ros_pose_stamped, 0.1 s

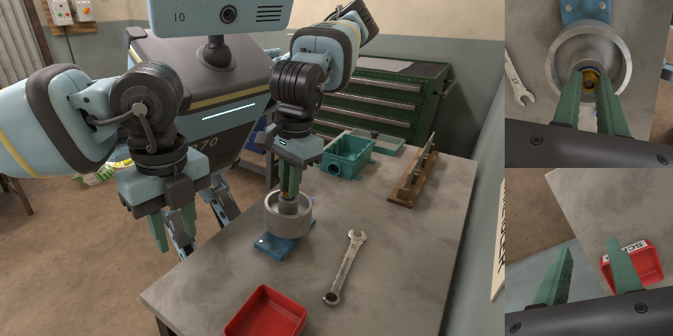R 444 -316 1017, 0 0 -100, 0 100 0, 36. L 444 -66 988, -1 0 -100, -99 11 1, 16. Base. Camera 769 -451 1323, -65 57 -50, 67 74 -1
right_pose: {position: {x: 0.4441, y: -0.3162, z: 1.0171}, orientation: {x: -0.002, y: 1.000, z: 0.001, w: 0.002}}
right_gripper: {position: 0.0356}
left_pose: {position: {x: 0.4442, y: -0.0658, z: 0.9878}, orientation: {x: 0.668, y: -0.744, z: -0.001, w: 0.005}}
left_gripper: {position: 0.0161}
base: {forward: 0.0000, left: 0.0000, turn_left: 0.000}

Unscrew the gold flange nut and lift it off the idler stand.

right_pose: {position: {x: 0.4444, y: -0.3160, z: 1.0169}, orientation: {x: -0.002, y: 1.000, z: 0.001, w: 0.001}}
left_pose: {position: {x: 0.4450, y: -0.0654, z: 0.9877}, orientation: {x: 0.678, y: -0.735, z: -0.001, w: 0.001}}
left_gripper: {position: 0.0081}
base: {forward: -0.0001, left: 0.0000, turn_left: 0.000}
